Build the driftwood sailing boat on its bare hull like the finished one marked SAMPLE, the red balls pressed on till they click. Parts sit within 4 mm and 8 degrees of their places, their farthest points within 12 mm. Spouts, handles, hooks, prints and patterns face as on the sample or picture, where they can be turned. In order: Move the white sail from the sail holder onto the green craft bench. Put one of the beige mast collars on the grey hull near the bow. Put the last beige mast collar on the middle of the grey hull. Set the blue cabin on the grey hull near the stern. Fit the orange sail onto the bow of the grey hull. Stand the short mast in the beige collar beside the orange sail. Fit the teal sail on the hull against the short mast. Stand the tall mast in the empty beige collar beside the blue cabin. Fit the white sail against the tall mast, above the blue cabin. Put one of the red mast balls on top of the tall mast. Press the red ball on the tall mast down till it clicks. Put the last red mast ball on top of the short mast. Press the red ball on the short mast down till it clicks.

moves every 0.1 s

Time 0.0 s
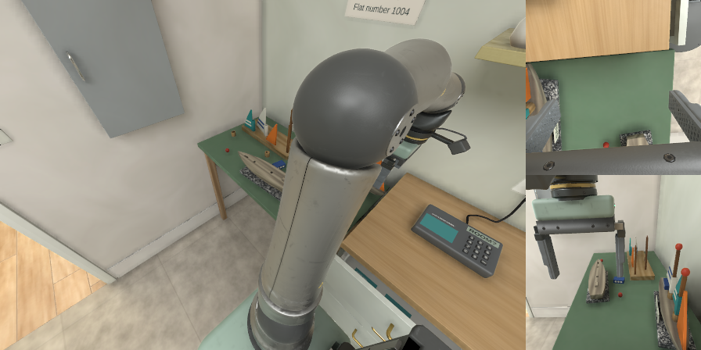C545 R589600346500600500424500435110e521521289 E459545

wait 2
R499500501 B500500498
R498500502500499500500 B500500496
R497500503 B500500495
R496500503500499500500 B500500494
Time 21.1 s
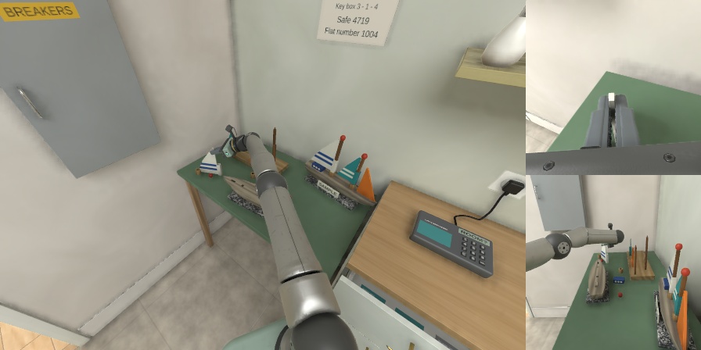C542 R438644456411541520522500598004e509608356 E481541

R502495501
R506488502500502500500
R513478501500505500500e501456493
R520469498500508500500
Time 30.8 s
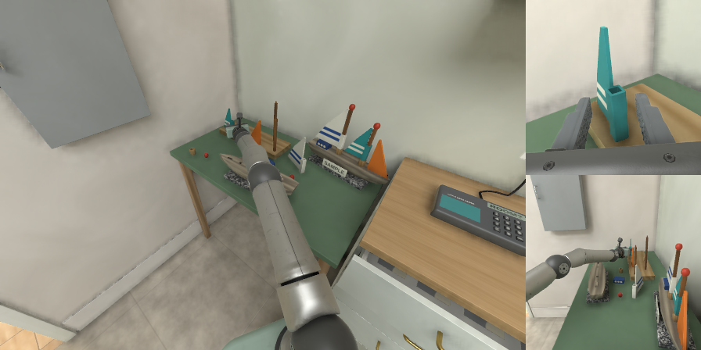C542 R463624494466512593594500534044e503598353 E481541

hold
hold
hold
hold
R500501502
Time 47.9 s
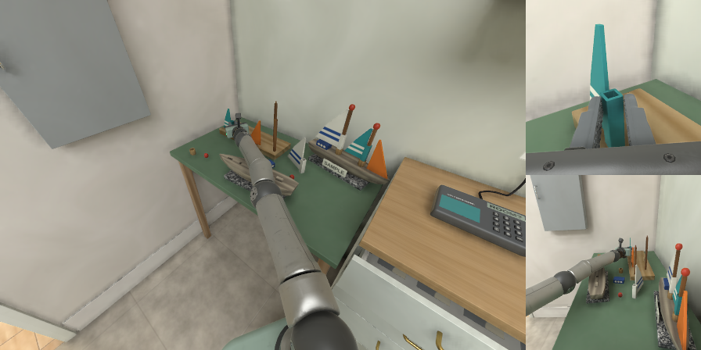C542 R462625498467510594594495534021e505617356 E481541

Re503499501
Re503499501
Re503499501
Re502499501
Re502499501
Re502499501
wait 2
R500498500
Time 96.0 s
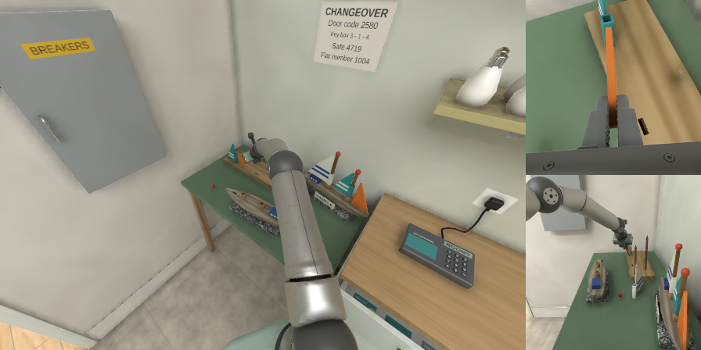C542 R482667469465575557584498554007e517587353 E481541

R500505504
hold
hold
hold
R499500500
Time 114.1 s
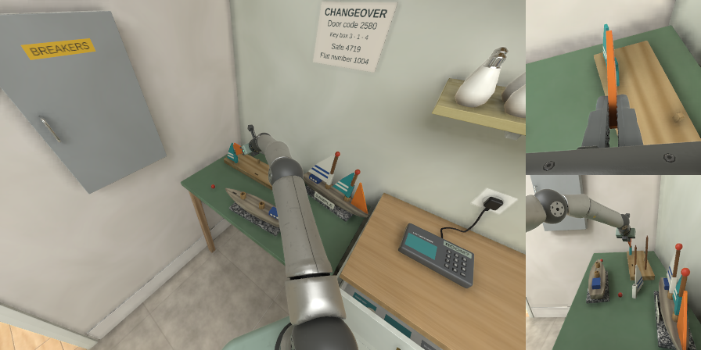C541 R477657478454564562580500560007e518595356 E481541

R496502501
R499503498
R505502494
R510501491
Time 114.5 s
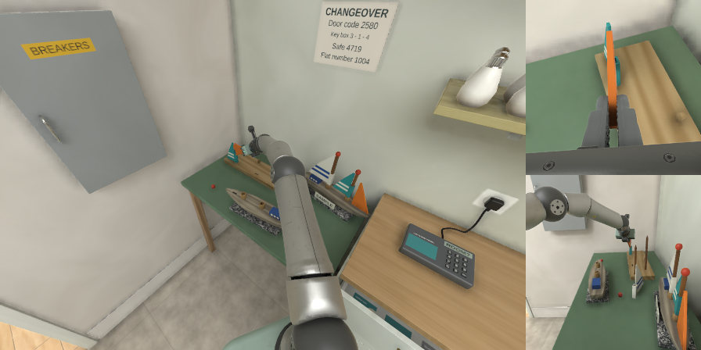C542 R478657476454563562580500560007e521592355 E481541

R509499493
hold
hold
hold
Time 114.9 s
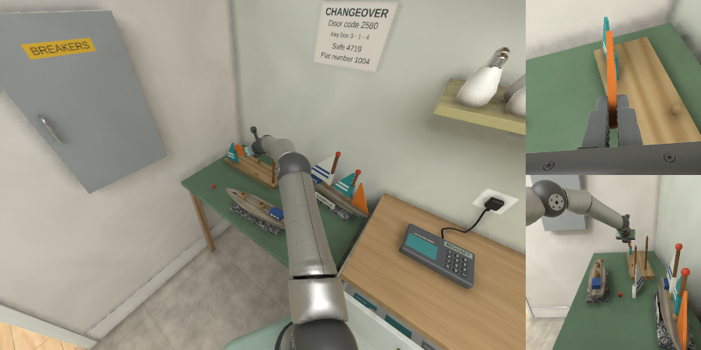C542 R480657475454563562580500560007e523589355 E481541

R499502495
R496504490501499499500
R492507488505496494500
R489511489508493490500
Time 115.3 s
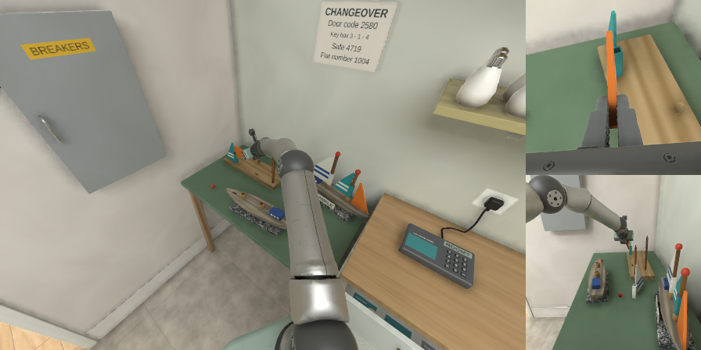C542 R478659471454563563578495562007e524586354 E481541

R488513492510492487500
R489514498510491486500
R489516502510491486500
R490518505509492487500
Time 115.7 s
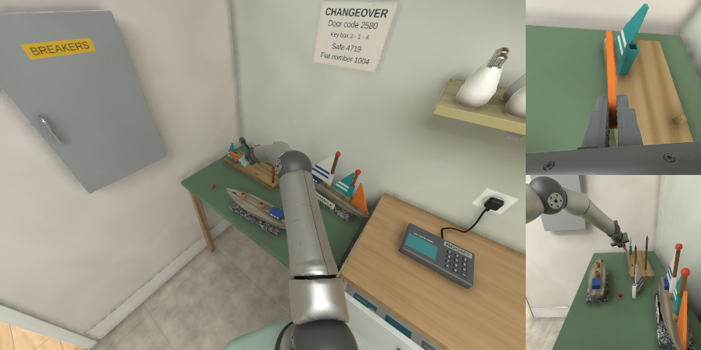C542 R474664470458562566567473569007e523588354 E481541

R493517507506495492500
R496516508502498497500
R499512507
R499508505
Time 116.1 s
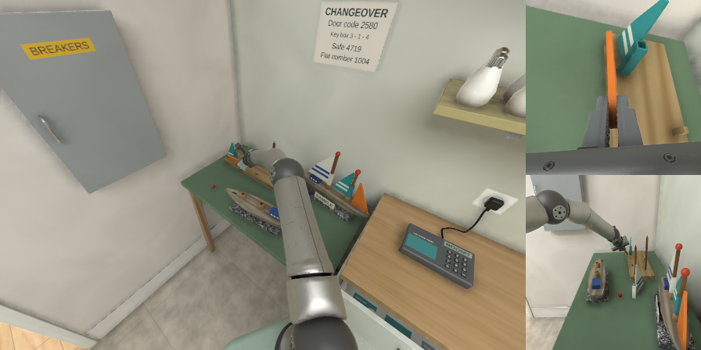C542 R471672473460562568559461570007e520595356 E481541

R500506503
R501504502
hold
hold
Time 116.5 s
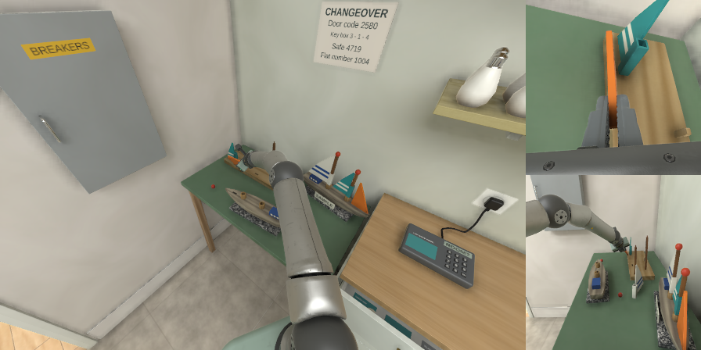C542 R471674474460561568560461570007e520598357 E481541

hold
hold
R501501501
R502501502
R502501502
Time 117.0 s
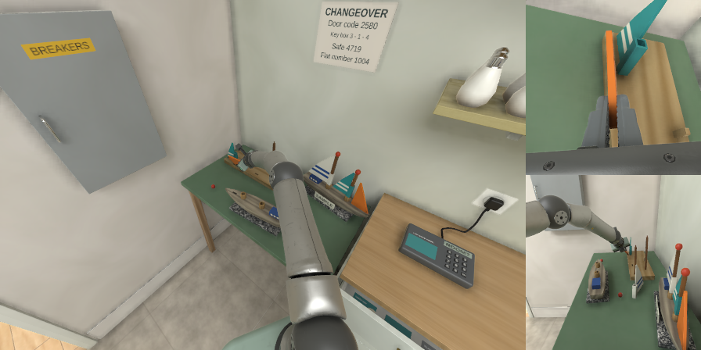C542 R472674475460561568560461570007e520598357 E481541

R502501502
R502500502
R501500502
R501500502
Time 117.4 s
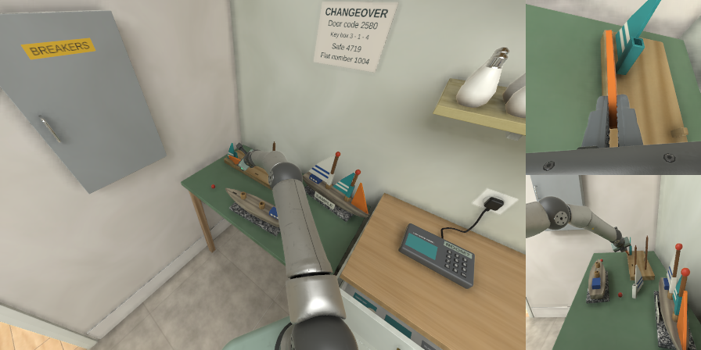C541 R472674475460562568559461571007e519599357 E481541

hold
R501499501
R501498501
R501497501
R501495501
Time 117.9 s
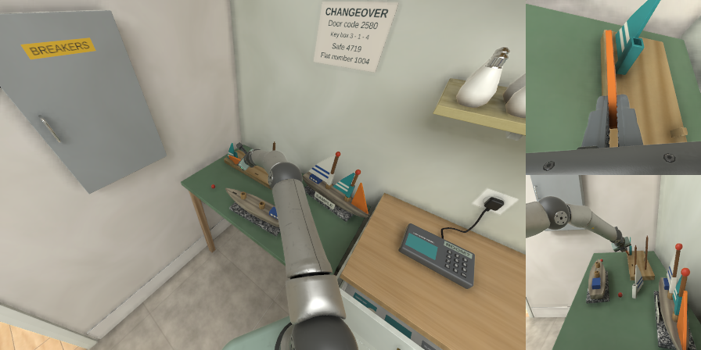C542 R472674475460562567559462571007e519599357 E481541

R501494501
R501495502
R501497502
R500497501
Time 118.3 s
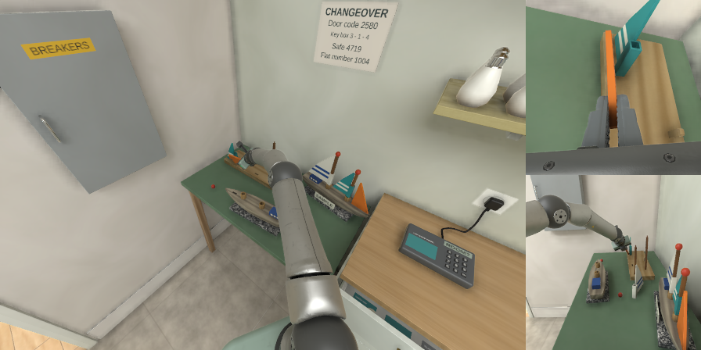C542 R473672475459562567559462571007e519598357 E481541

hold
hold
hold
R499501498502501499500
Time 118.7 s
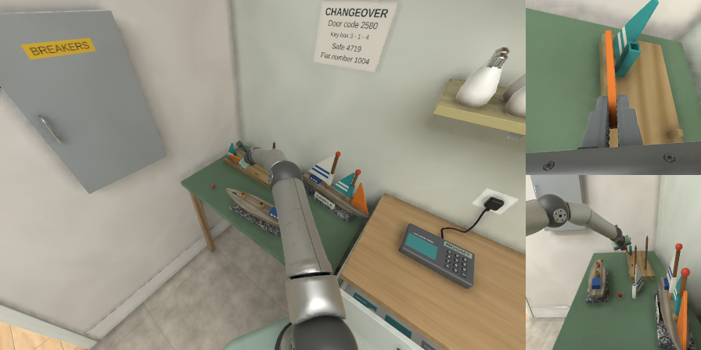C542 R472671475459562567559462571007e519598356 E481541

R496502495503501498500
R496506494503501498500
R496509495502500498500
R498507498502499498500
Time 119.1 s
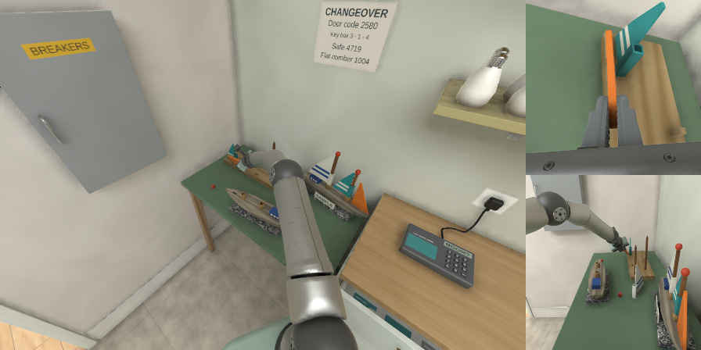C542 R471673473462560570559457569007e519596356 E481541

R499504500502499498500
R501502501
R501501502
R502501502501500500500
